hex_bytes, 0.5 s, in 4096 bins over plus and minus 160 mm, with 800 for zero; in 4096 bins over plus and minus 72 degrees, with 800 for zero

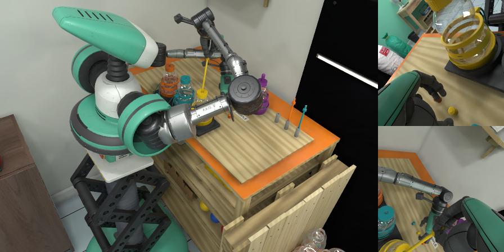R 84 626 1134, 0 100 1, 42 -1 91, 0, tips 15 46 121, 23 53 124, 6 53 123, -10 43 56, -22 42 51. L 180 923 1212, 0 100 0, -7 0 100, 40, tips 15 -20 124, 24 -74 125, 6 -75 125, -10 -40 66, -21 -39 59. Base. Camera 1848, 1 66 75, 100 -2 0

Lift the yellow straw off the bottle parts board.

80A7E5892800800800FFF80080080080080080080080080080080080080080080080080080080080080094D800800800800800800800800800800800800800800800800800800
